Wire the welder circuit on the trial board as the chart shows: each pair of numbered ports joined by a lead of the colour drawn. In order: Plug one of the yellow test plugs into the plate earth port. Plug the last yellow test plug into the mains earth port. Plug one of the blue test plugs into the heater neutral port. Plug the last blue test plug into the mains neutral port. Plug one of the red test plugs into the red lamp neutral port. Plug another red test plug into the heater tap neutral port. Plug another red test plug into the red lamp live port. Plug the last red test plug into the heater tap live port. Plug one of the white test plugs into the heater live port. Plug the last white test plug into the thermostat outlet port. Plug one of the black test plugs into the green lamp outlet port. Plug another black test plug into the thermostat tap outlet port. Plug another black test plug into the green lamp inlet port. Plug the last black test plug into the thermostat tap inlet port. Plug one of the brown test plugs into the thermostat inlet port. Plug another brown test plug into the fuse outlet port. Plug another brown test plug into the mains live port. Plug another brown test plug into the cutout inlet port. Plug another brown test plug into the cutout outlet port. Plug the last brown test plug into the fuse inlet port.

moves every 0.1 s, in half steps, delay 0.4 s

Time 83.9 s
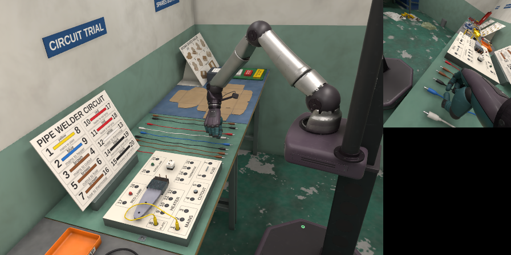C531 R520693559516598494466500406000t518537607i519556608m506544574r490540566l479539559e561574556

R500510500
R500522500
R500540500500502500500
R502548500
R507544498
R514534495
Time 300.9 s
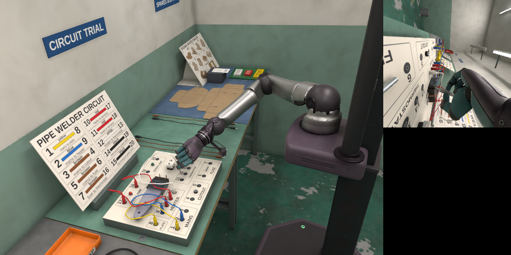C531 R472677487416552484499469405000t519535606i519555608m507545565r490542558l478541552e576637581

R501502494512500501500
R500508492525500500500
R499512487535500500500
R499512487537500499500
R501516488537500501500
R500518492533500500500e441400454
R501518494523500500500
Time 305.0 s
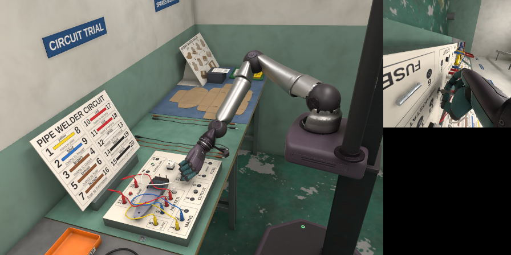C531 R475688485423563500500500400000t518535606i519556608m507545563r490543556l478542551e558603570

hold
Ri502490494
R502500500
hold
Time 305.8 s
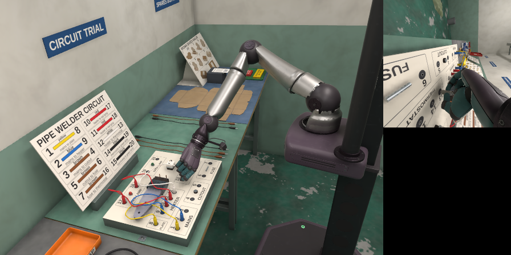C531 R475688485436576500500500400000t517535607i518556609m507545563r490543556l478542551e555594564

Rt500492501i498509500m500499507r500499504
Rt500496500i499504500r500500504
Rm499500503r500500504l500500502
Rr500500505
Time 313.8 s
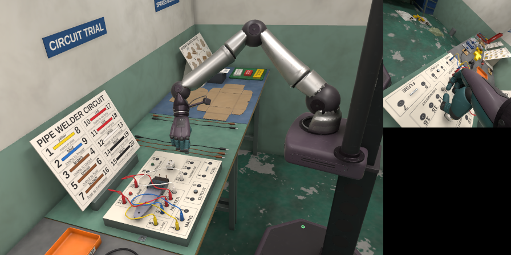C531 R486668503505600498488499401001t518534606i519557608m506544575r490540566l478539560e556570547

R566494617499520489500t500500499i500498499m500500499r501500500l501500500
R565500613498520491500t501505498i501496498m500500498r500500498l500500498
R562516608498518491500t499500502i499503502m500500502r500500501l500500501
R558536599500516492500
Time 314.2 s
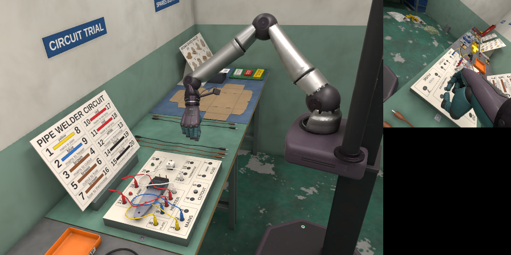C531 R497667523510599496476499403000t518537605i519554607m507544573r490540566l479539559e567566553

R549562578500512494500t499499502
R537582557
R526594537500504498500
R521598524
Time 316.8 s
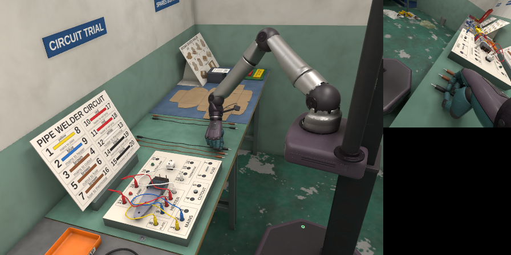C531 R522703548516598494465500406000t517538607i519556608m507544575r490540566l479539560e575583572

hold
hold
hold
R500498500t500494500i499506500
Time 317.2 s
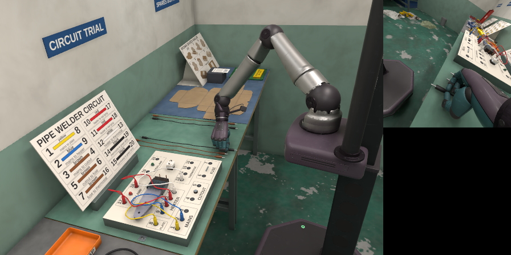C531 R528703546516598494465500406000t517538607i519556608m507544575r490540566l479539560e578582572

R500496500t500491501i499509500
hold
Rt501496500
R505498497497498495500
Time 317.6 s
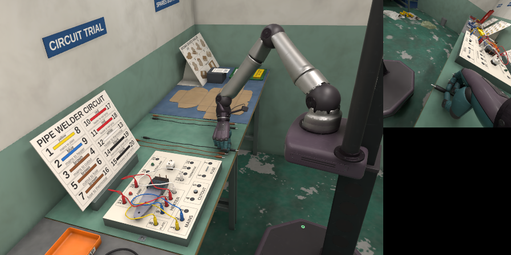C531 R528703545516598493465500406000t517538607i519556608m507544575r490540566l479539560e578581572

R510500494497498489500t500500499
R515500491494496484500
R516502492494496482500
R516502492493496480500
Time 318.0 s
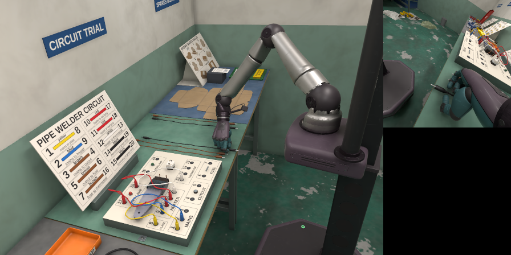C531 R528702545517598493465500406010t518530607i518565608m507544575r490540566l479539560e578581572

R516502492494498482500
R512506493495498486500
R507508496e483510496
R505508497
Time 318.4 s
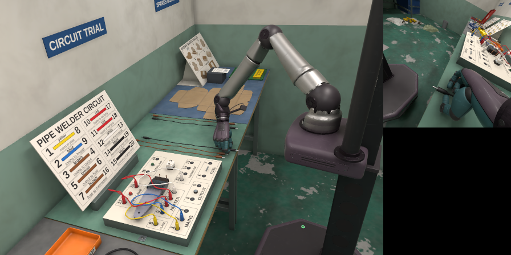C531 R530702544525596491467499406010t517530606i518565608m507544575r490540566l479539560e574583571

hold
hold
hold
Rt500505501i500495500
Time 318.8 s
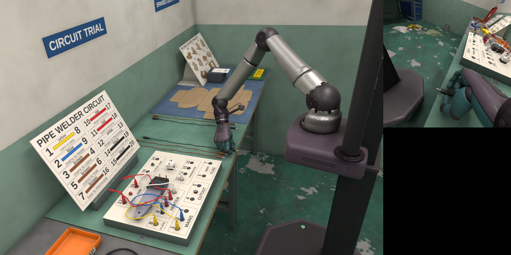C531 R532703543532594488468499405010t517530606i518565608m507544575r490540566l479539560e571584570

hold
Rt500504500i501495500
Ri501495500
Ri501495500
Rt499502500i500495500
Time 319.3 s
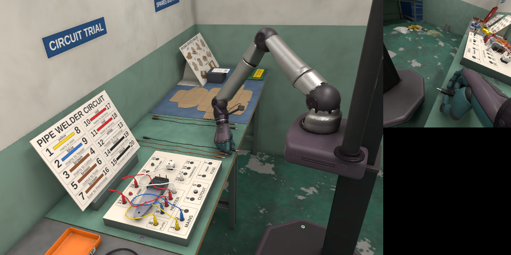C531 R532703543533594488468499405006t518532606i518562608m507544575r490540566l479539560e571584570

Rt500499500i500499499
Rt500502498i500497498m500500498r500500499l500500499
Rt501505497i501495497m500500497r500500497l501500497
Rt500506497i501494497m500500497
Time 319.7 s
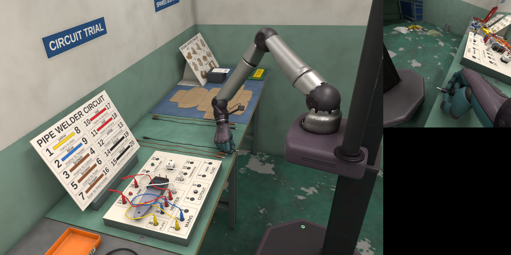C531 R532703543533594488468499405001t518534606i519557608m507544575r490540566l479539560e571584570

R500498500t500507497i501493497m500500497r500500497l501501497
R500492500t500505498i501495498m500500497r500500497l501500497
R502486500t500503500i500498500m500500497r500500497l500500498
R502478499m500500497r500500497l500500498
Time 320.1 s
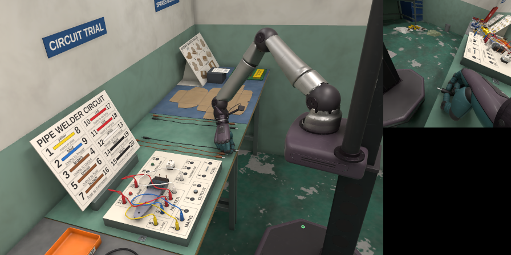C531 R532704543533594488468499405000t518535605i519555607m507544572r490540564l479539558e571584570

R502474499m500500497r500501498
R502470499i501497498m500500497l500501499
R502472499
R502480499t501504498i501496498r499501499l500501499
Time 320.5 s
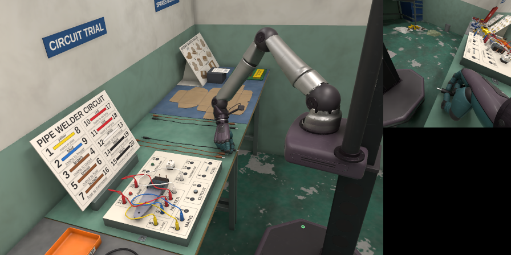C531 R532702543532594488468499405000t518535606i519555608m507544569r490540560l479539554e572583570

hold
R500496500
hold
hold
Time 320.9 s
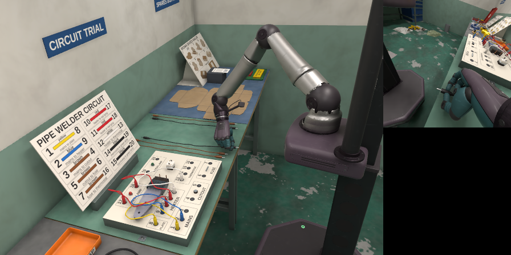C531 R533698543532594488468499405000t517535606i519555608m507544565r490541559l479540553e573580569

hold
hold
R502480499502498507500
R502456499502494515500
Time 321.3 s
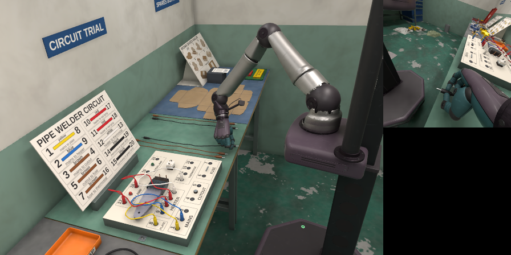C531 R532697543532594488468499405000t518535606i519555608m507544565r490541558l478541553e573580568

R504424499503490528500l500500501
R504400499503486536500m500500501
R506386501504484542500r500500501
R506380500504482542500
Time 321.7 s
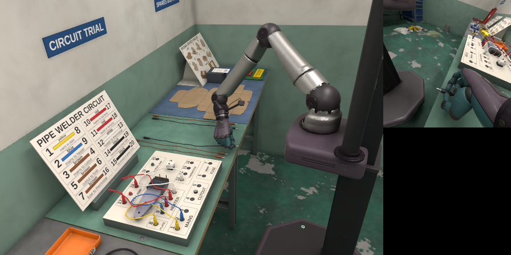C531 R532696543531594489468499405000t518535606i519555608m507544565r490541558l478541553e575577568

R506378500503482544500r500501500
R506380500503480544500t501505498i501495498m500500499r500501499l501500499
R506380500503482544500t501506497m500501498r500501498l501501498
R506382501504482542500i501494497r500501498l500501498e580442435
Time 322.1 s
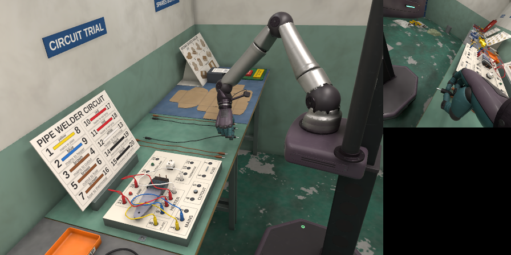C531 R532680543512599493476496403000t518535606i519555608m507544566r490541559l478541553e589564563

R506382501504482542500t501507497m500501498r500501498e573446430
R504382501503482544500
R504382501503482544500
R504382501503482544500
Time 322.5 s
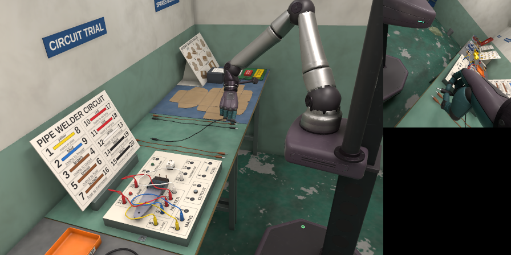C531 R532660544487599496488494401000t518535606i519555608m507545565r490542558l479541552e605553553

R506382501503480544500
R504386501503482544500
R503400503503484538500
R497420503501488531500
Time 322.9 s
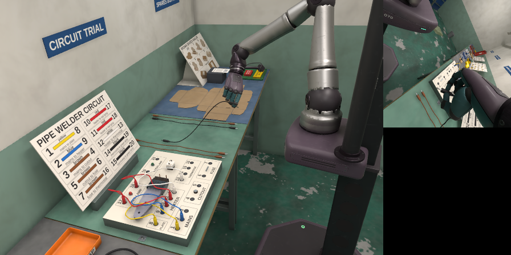C531 R531640544463593496500495400000t518535606i519555608m507545563r490543556l478542551e615545541

R468444515498490526500
R436462525495490528500
R412474538495490530500t500505498i500496498
R403478542495492530500t501503499i500497499m500499501
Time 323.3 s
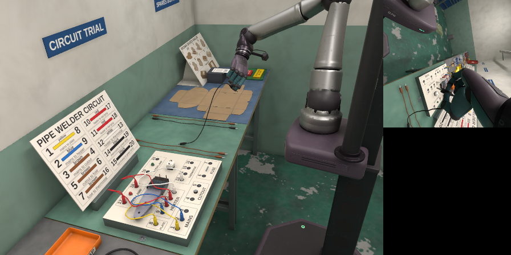C531 R531622544443582493510499401000t518535606i519555608m507545563r490543556l478542551e621541530

R399478541495492530500m500499502r500499501l501499501e462552596
R402480537495492528500t501504498r500499502
R416482531496494526500t500505497i500496497
R434484525497496520500i500495497m500500499r500501500
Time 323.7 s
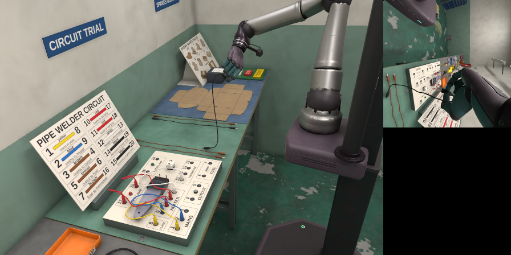C531 R521615548432572488517499401000t518535606i519555608m507545563r490543556l478542551e620547544

R462478513r500501499l500501499
R482468506t501504498i501496498
R496460501t501503499i501497499m500500501l500500501
R500456498501500502500t500503499r500499501
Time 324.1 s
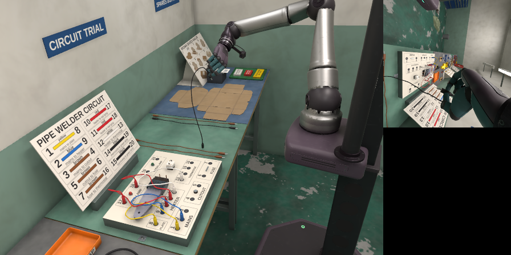C531 R504611554422561483521499402000t518535606i519555608m507544565r490542558l479541552e613556557

R502456499i500497498m500500502r500499502
R502458499
R502470499
hold
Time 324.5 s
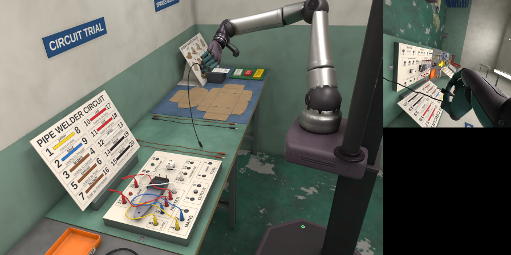C531 R501606556420558482522499402000t518535606i519555609m507544565r490543557l478541552e612556557

hold
hold
hold
Re505510512
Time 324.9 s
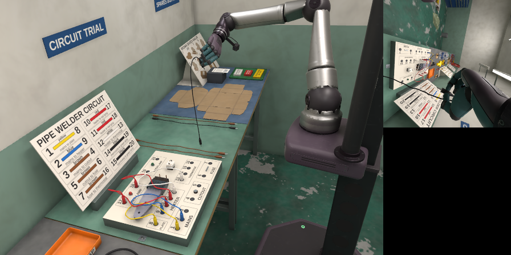C531 R501600556420557482522500402000t518535606i519555608m507544566r490542559l478541553e613554555

Re515528531
Re525546549
Re526558560
Re526566562
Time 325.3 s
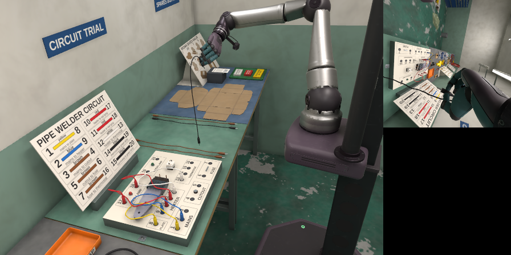C531 R501600556420557482522500402000t518535606i519555608m507544566r490542559l478541553e613554556

Re521572563
Re516576560
Re511574554
hold
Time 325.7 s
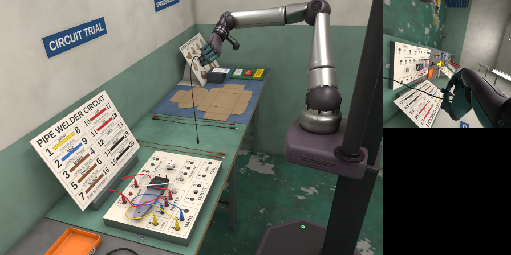C531 R501600556420557482522500402000t518535606i519555608m507544566r490542559l478541553e617563564

hold
hold
hold
R501494496
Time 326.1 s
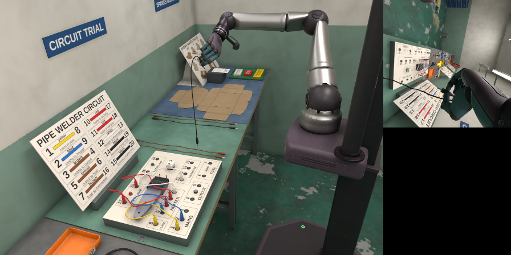C531 R501600556420557482522500402000t518535606i519555608m507544566r490542559l478541553e619574573

R506472493500498500500
R510446486500496500500
R518428478500494500500
R524420471500490500500
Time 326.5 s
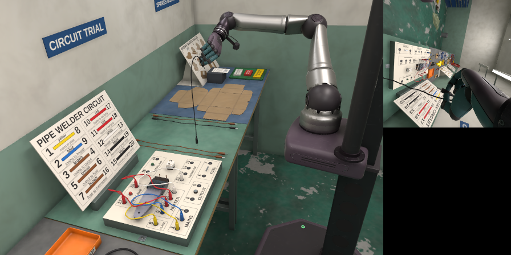C531 R501600556420557482522500402000t518535606i519555608m507544566r490542559l478541553e619575574

R528418462500488500500
R532422452500486500500
R535442441500484500500
R536466431500484500500
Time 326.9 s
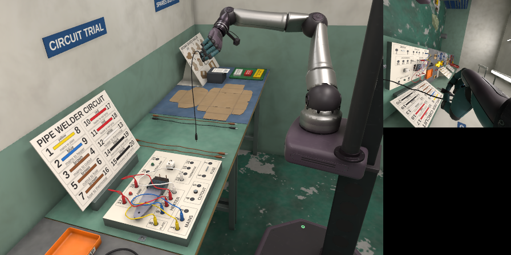C531 R502592553420557480524500403000t518535606i519555608m507544566r490542559l478541553e619572571

R536486420500482500500
R534494412500482500500
R531496399498482500500
R530498390500482500500
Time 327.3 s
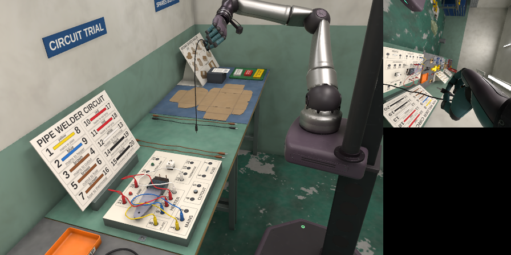C531 R508580545422557474532500405000t518535606i519555608m507544566r490542559l478541553e621568568

R523500382500484500500
R517500381500486500500
R508500385498490501500e491480485
R502498391498492501500
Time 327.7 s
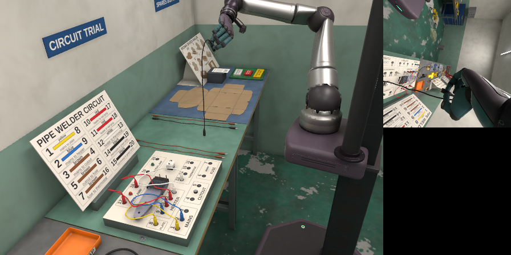C531 R513579530425558467541500409000t518535606i519555608m507544566r490542559l478541553e623567566

R497498398500494502500
R494498408500496500500
R491498419
R489498429
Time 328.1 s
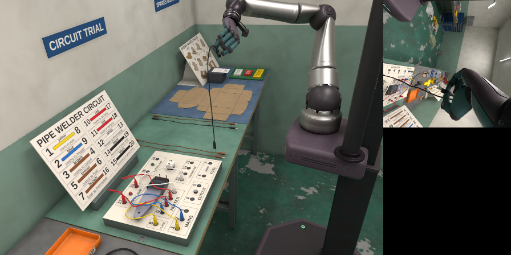C531 R515579511428557461547500412000t518535606i519555608m507544566r490542559l478541553e622563564

R490500440e477482484
R492500449e481484485
R493498461e487488486
R497498472e488492491
